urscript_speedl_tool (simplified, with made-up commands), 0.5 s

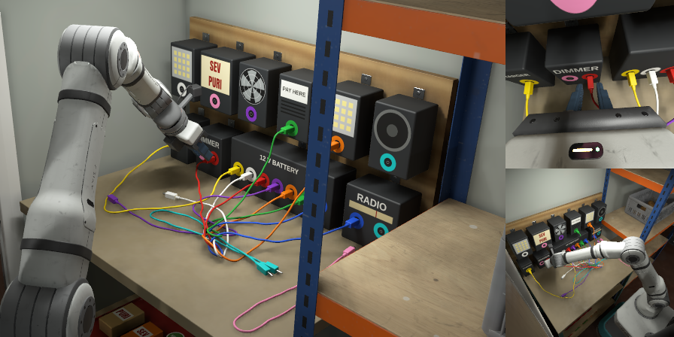R -98 591 1453, 47 75 47, 71 1 -71, 25. Camera 667, 2 40 92, 100 -4 0

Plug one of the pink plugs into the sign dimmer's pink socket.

speedl(in_tool([-0.042, 0.041, -0.257, -0.01, -0.01, -0.01]), a=5)
rq_move(196)
